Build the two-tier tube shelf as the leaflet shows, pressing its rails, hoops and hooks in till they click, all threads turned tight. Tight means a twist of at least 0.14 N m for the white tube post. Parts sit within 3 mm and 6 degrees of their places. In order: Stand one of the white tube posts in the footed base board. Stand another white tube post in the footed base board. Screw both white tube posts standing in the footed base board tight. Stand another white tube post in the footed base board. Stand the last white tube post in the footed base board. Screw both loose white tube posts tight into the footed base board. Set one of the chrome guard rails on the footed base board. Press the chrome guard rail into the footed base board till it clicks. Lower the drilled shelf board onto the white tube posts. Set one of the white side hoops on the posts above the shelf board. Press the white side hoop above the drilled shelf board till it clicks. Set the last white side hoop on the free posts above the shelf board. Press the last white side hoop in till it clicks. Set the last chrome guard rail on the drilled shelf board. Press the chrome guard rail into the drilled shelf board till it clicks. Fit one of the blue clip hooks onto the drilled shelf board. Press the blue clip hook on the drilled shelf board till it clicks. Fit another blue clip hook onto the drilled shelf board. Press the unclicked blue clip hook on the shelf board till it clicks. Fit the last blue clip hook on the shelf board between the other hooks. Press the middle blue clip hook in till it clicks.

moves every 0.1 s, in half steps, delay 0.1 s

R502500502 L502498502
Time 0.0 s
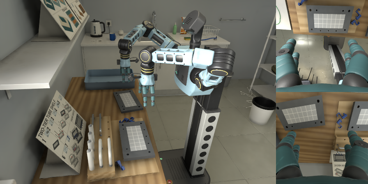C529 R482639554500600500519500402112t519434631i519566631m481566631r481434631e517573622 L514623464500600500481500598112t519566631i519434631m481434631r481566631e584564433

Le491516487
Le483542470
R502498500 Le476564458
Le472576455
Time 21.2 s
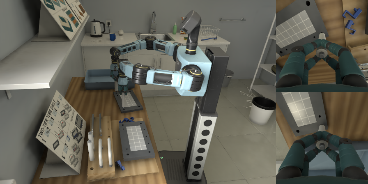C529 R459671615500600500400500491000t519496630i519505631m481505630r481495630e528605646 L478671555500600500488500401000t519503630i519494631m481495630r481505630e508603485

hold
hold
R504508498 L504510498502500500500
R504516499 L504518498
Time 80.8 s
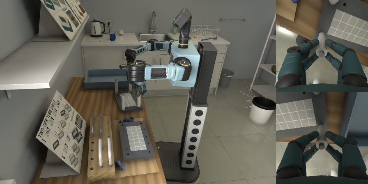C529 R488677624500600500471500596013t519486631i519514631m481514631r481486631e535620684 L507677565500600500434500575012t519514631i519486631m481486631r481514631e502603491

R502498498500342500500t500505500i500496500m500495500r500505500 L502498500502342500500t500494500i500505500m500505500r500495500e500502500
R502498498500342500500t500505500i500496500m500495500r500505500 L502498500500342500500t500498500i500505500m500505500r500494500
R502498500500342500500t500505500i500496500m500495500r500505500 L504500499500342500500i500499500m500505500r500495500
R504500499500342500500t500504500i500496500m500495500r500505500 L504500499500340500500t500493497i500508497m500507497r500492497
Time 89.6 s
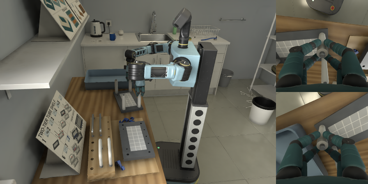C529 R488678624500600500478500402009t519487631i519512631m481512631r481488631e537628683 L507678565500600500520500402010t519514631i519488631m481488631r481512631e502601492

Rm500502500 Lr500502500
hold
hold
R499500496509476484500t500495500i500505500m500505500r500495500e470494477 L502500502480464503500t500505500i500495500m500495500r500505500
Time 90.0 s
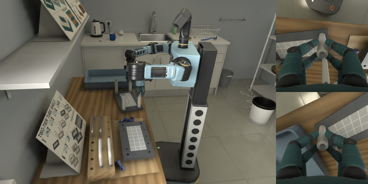C529 R488678624500600500478500403012t519486631i519514631m481514631r481486631e537628683 L507678565500600500520500402013t519514631i519486631m481486631r481514631e502601492

R497502494521452468500 L501502504463426509500
R495504493526432451500e419478431 L501504508448396517500e479484622
R495504495524424443500t500499500e415458424 L499504508444388528500
R495504495519424438500e416440415 L504504509442388539500
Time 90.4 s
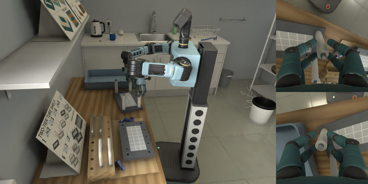C529 R487679624520597515510513401022t519481631i519519631m481519631r481481631e526625674 L507679565499597475563482424022t519519631i519481631m481481631r481519631e499599508

R497502494515428436500e421432406 L505504507441390547500
R497502494511432433500e426436393 L505506507443394557500
R495502495505438434500t500505500i500495500m500494500r500505500e440446391 L503506506446404562500t500496500i500506500m500505500r500495500
R495500497501456451500 L503504504462434549500
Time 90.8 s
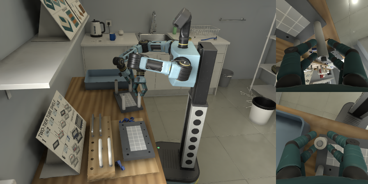C529 R487679624545582534552507415020t519482631i519518631m481518631r481482631e514615658 L507679566498582443597489480021t519519631i519482631m481482631r481518631e501600529

R498500498t500505500i500495500r500505500e479478449 L502502502479464528500t500496500i500506500r500495500
Rt500505500i500495500m500494500r500505500e490490477 L504500499494488511500t500496500i500506500m500505500r500495500
Rt500505500i500495500m500499500r500505500 Lt500496500i500506500m500501500r500499500
Rt500503500i500499500r500503500 Lt500496500i500501500m500499500r500501500
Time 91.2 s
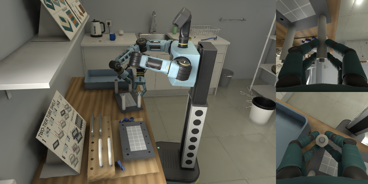C529 R487679624551577539561500421009t519488631i519513632m481513632r481487632e511612652 L507679566498576436600500497009t519513631i519488632m481485632r481514632e502601534

Rt500505498i500492496m500490496r500509496 Lt500496500m500500499
Rt500509495i500484492m500482492r500517492 Lt500496500
Rt500509495i500483492m500482492 Lt500495500
Ri500485493r500515493 Lt500498499i500508497m500506498r500494498
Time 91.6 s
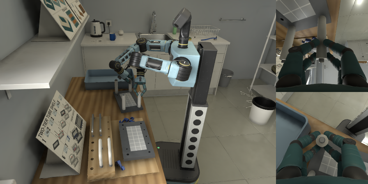C529 R487680624551577539561500421005t519490630i519511630m481512631r481489631e512612652 L507679566497577436600500496006t519509631i519487632m481484631r481515631e502601534

Rm500484493 Lt500493496i500517493m500515494r500485494
Lt500488493i500523488m500523490r500478490
Lt500489494i500520490m500519491r500481491
Lt499491496i500516492m500514494r500486494
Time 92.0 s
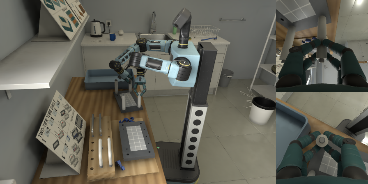C529 R487680624550577539561500421005t519490630i519511630m481512631r481489631e512612652 L507680566497577436600500496003t519509630i519490631m481487631r481512631e502601534

Re496490491 L502498500
hold
R502498500502506500500i500485493m500483492r500516492e496482489 L502498500498506500500i500518492m500515493r500485493
R500498502502540498500t499510496i500483492m500481491r500518491e502492500 L506500499498540500500t500489495i500520490m500518492r500482492
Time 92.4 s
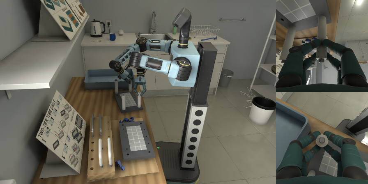C529 R487680624550577539561500420005t519490630i519511630m481511631r481489631e511610652 L507680566497577436600500496003t519509630i519490631m481486631r481512631e502601534

R499500506502580498500t499511495i500481491m500479490r500520490 L509500496498580500500t500488494i500522489m500520491r500480490
R499500508500612500500t500512495i500480490m500478489r500520490 L511502496498612500500t499487494i500523488m500521490
R500502510500624500500t500512494 L511502494498626500500r500479490
R502502510500630498500 L509502492498628500500
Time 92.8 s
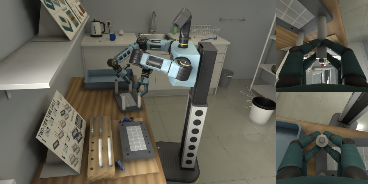C529 R487680624562578509514500401004t519490630i519510631m481511631r481490630e514611658 L508680566465577446585501447002t520508629i519490631m481487631r481512631e504596536

R504500511500630498500 L506502491498630500500
R506500509499632496500 L505502491496630501500
R506500509499626496500 L505502491496624501500
R505500505499594494500 L505500495496590501500
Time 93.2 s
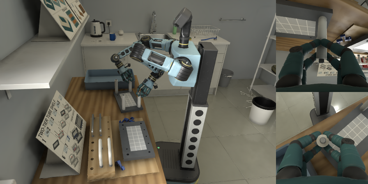C529 R487680625552578466446499416003t519491629i519510631m481512631r481491629e524612674 L508680565439577483529502404000t521502627i519491631m481488631r481512631e505587531

Rt499510496i500480488r500517493 L504500497
R500498500497522494500 L504500499496520503500
Rm500476487r500515494
hold
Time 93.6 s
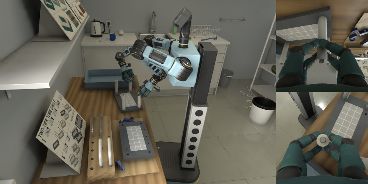C529 R487680625543578456429500430004t519490630i519511632m481512631r481492628e529611680 L508680565437578496507501400000t521500626i519491631m481489631r481512631e505583529

hold
Rt500506498i500488495m500488495r500507498 Lt499498499i500519490m500516490r500481490
Rt500501500i500501500m500500501r500501500 Lt499506502i500508495m500507495r500491495
Rt500498500i500502500m500502500r500498500 Lt499515505i500495499m500496499r500502499
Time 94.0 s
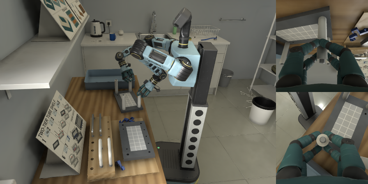C529 R487680625544578455428500430006t519489630i519512632m481512631r481492628e529611680 L508680565437578496507500400000t522501625i519491630m481489631r481513631e505583529

Rt500496499i500504499m500505500r500496500 Lt499518505i500490500m500491500r500506500
Rt500494500i500508499m500507500r500492501 L502498500t499520506i500491501m500491500r500506500
Rt499493501i500507499m500507500r500490502 Lt497511502
Ri500504499m500504500r500494502 Lt498503501m500498500r500502500
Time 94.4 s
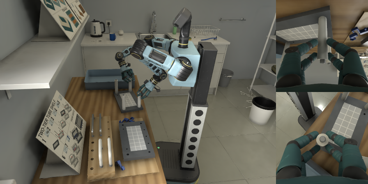C529 R487680625544577454428500431018t519484630i519518632m481517631r481487629e529612680 L508680565436577496507500400020t520519631i519483631m481481631r481519631e505584530

Rt500498501m500501500 Lt499499500
R504486497t500499500r500498501 L502486498t500499500i500498500m500499500r500501500
R504464497r500498501 L502464498
R502436500500492502500i500499500r500499501 L499428494500498500500
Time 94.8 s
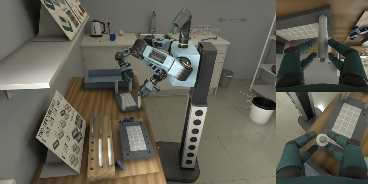C529 R487678625544577454428500431024t518481631i519520631m481520631r481481631e529611680 L508678566436576496507500400024t519520631i519480631m481480631r481520631e506582530

R501412504503476508500 L496394491502494498500
R500414510505450517500t500501500e485452484 L476388468505480493500
R497434515509418527500 L444408437509458484500
R496462521510394535500 L414442405514436475500
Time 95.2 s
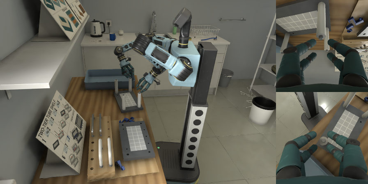C529 R487665627547581465445496417022t518481631i519519631m481519631r481481631e528604679 L505662562439579491516501401024t519520631i519480631m481479631r481521631e509572513

R494480523511378539500 L394470385517420471500
R495488527507374541500 L389488377517416469500
R497490531501372542500 L389496375517414469500
R498488533493372542500 L389498375519414470500
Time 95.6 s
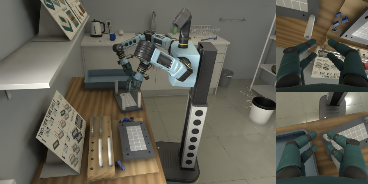C529 R486663632541591496503495400022t518481631i519519631m481519631r481481631e526601676 L490658545458588478552504415024t519520631i519480631m481479631r481521631e512573492

R500490535485372539500 L388500374524412475500
R498490535478374536500e553492546 L388500372527412481500
R498492535473376533500 L387500368530414487500e524564427
R497490531475388529500 L389500367533414490500
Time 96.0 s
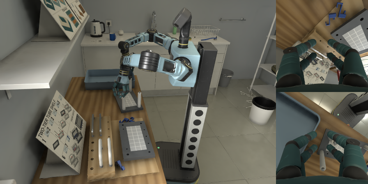C529 R484662638513599508575495434022t518481631i519519631m481519631r481481631e535598684 L470658522486597479589503455024t519520631i519480631m481479631r481521631e517583473

R499492527480406522500 L389500367535414492500
R499494518487434517500 L396514374533418492500
R502498510492462510500 L407534388530426495500
L428564413522444496500
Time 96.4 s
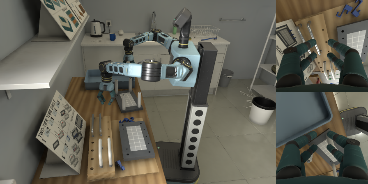C529 R483661642500600501596500473022t518481631i519519631m481519631r481481631e543600690 L453660503498600495600502501024t519520631i519480631m481479631r481521631e519592467

R502500502498496500500 L453588443512462500500
L476594470
L492586489500492502500
L500562498
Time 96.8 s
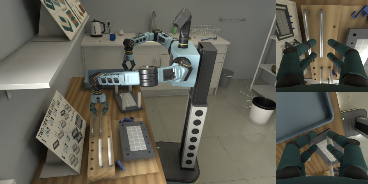C529 R483661642500600500597500475022t518481631i519519631m481519631r481481631e543600690 L446674495500600500598500517024t519520631i519480631m481479631r481521631e516599468

hold
R502498500 L502514500
L502504500500500500500
L502500500
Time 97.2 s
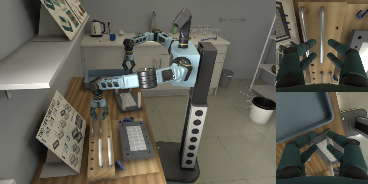C529 R483661642500600500597500475022t518481631i519519631m481519631r481481631e543600690 L446679495500600500598500518024t519520631i519480631m481479631r481521631e515601469

hold
L502502502
L504516499e493502507
L504532497500498500500t500494500i500504500m500504500r500495500
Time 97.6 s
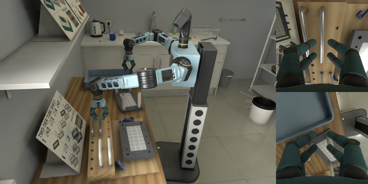C529 R483661642500600500597500474022t518481631i519519631m481519631r481481631e543600690 L446679495500600500598500518024t519520631i519480631m481479631r481521631e515601469

L504540497
L504540499t500494500i500504500m500504500r500495500
L502528500t500494500i500504500m500504500r500495500
Lt500494500i500504500m500504500r500495500
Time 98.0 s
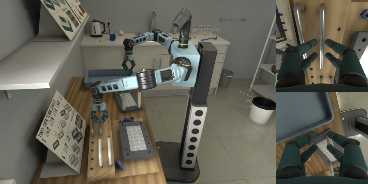C529 R483661642500600500597500474022t518481631i519519631m481519631r481481631e543600690 L446686495500600500598500519012t519513631i519484631m481483631r481515631e514603470

Lt500494500i500504500m500504500r500495500
Lt500500499i500499500m500501500r500495500
Lt500500499i500499500m500499500r500495500
Lr500497500
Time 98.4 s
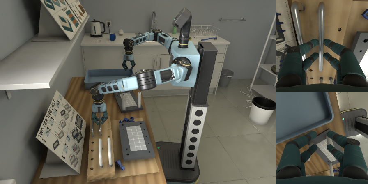C529 R483661642500600500597500474022t518481631i519519631m481519631r481481631e543600690 L446686495500600500598500518011t519511631i519484631m481484631r481510631e514603470

Lt500492498i500510497m500510497r500492497
Lt500486494i500519492m500519492r500484491
Lt500483492i500525488m500525488r500477487
Lr500478487
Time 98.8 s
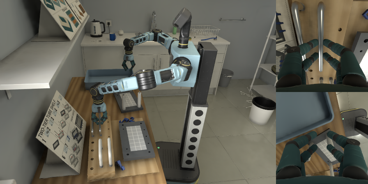C529 R483661642500600500597500474022t518481631i519519631m481519631r481481631e543600690 L446686495500600500598500518006t519508631i519486631m481486631r481508631e514603470

hold
hold
L502474502
L502444502
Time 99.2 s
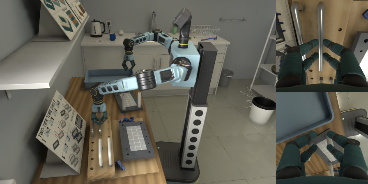C529 R483661642500600500597500474022t518481631i519519631m481519631r481481631e543600690 L446686495500600500598500518006t519508631i519486631m481486631r481508630e514603470

L502402500
L505372503
L507352517e516444497
L513352538500498500500e511440506
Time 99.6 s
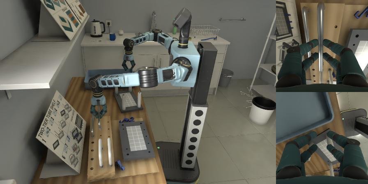C529 R483661642500600500597500474022t518481631i519519631m481519631r481481631e543600690 L446668495499600500598501519006t519508631i519486631m481486631r481508630e517597467

L522382579
L531422618500496498500
L538462648500494498500
L543488661500492498500
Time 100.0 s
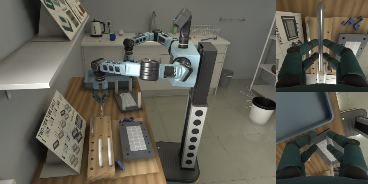C529 R483661642500600500597500474022t518481631i519519631m481519631r481481631e543600690 L450652511499600500598501520006t519508631i519486631m481486631r481508630e516589471

L543500665500492500500e460480570
L546506667500494500500e457482581
L546506667502494500500e459482590
L546506667502494500500e461488598
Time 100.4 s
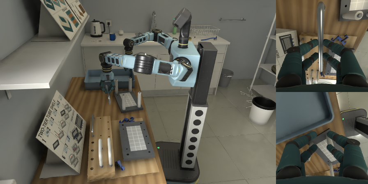C529 R483661642500600500597500474022t518481631i519519631m481519631r481481631e543600690 L457653538500600499597501524006t519508630i519486631m481486631r481508630e509586483

L546508667502492500500e462492608
L545508665502492500500e468496615
L545514665r500480488
L542524657502494500500
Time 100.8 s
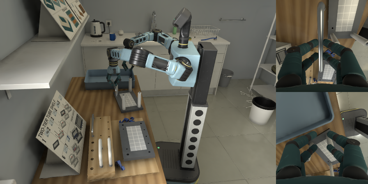C529 R483661642500600500597500474022t518481631i519519631m481519631r481481631e543600690 L464654565500600499596500528006t519508630i519486631m481486631r481508630e504584502

L535548632
L528572601502496502500
L517598560
L510612531
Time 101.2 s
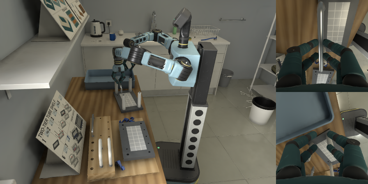C529 R483661642500600500597500474022t518481631i519519631m481519631r481481631e543600690 L469664584500600499595500530006t519508630i519486631m481486631r481508630e501590518

L504618509
L502616502
L502602500e495554517
L502580500e498540514
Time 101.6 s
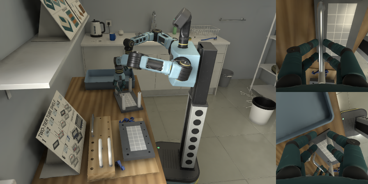C529 R483661642500600500597500475022t518481631i519519631m481519631r481481631e543600690 L469683586500600499595500530006t519508630i519486631m481486631r481508630e500600521

L502548498e498524514
L504524497
hold
hold
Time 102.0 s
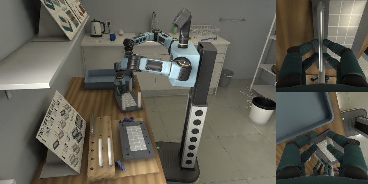C529 R483661642500600500597500474022t518481631i519519631m481519631r481481631e543600690 L469689586500600500595500530006t519508630i519486631m481486631r481508630e499602523

hold
hold
Li500525487r500480489
L501498496
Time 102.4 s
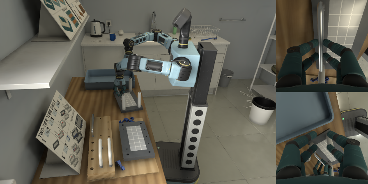C529 R483661642500600500597500474022t518481631i519519631m481519631r481481631e543600690 L469689586500600500595500530006t519508631i519486631m481486631r481508630e499602523

hold
hold
hold
L502498498
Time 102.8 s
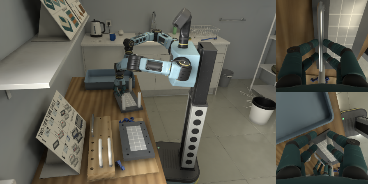C529 R483661642500600500597500474022t518481631i519519631m481519631r481481631e543600690 L469689586500600500595500530006t519508631i519486631m481486631r481508630e499602523

hold
hold
L504502497500498498500
L504508497
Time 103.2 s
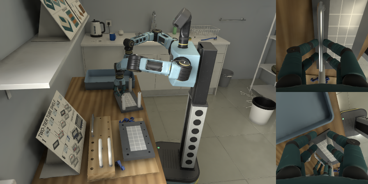C529 R483661642500600500597500474022t518481631i519519631m481519631r481481631e543600690 L469689586500600500595500530006t519508631i519486631m481486631r481508630e499602523

L504516497498498498500
L504520497
L504522497
L504520497
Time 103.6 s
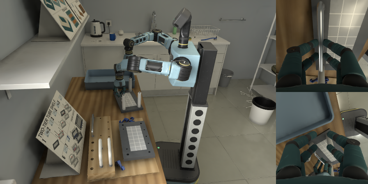C529 R483661642500600500597500474022t518481631i519519631m481519631r481481631e543600690 L469692586501600499595500531006t519508631i519486631m481486631r481508630e499604524

L504516497
Lr500481490
hold
hold
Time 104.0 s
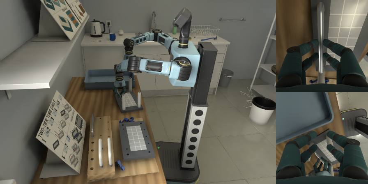C529 R484661642500600500597500474022t518481631i519519631m481519631r481481631e543600690 L469693586500600498595500531006t519508631i519486631m481487630r481508630e499605524

hold
L503502495
L503496495
L503490495
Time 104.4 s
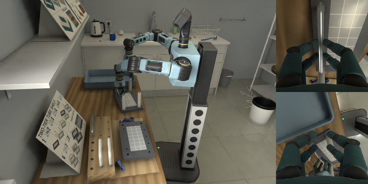C529 R483661642500600500597500474022t518481631i519519631m481519631r481481631e543600690 L469693586500600498595500531006t519508631i519486631m481487630r481509630e499605524

L503484495
L503484495502500500500
hold
hold
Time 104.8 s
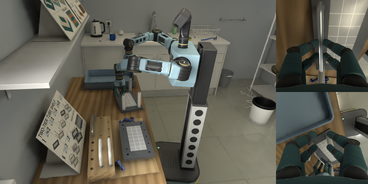C529 R483661642500600500597500475022t518481631i519519631m481519631r481481631e543600690 L469691585501600499595500531006t519508631i519486631m481487630r481509630e499604523

hold
hold
hold
L504472497
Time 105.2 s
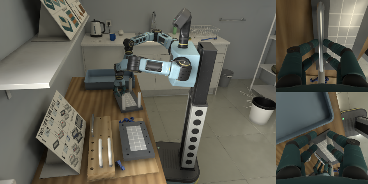C529 R483661642500600500597500474022t518481631i519519631m481519631r481481631e543600690 L469691586501600499595499531006t519508631i519486631m481487630r481509630e499604523

L504450497
L502448498498500498500
L500472500495500497500
L500510500
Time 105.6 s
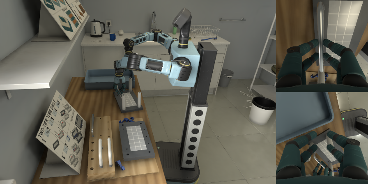C529 R484661642500600500597500475022t518481631i519519631m481519631r481481631e543600690 L469684585501600498595499531006t519508631i519486631m481487630r481509630e500600522

L500534500
L502536498
hold
hold
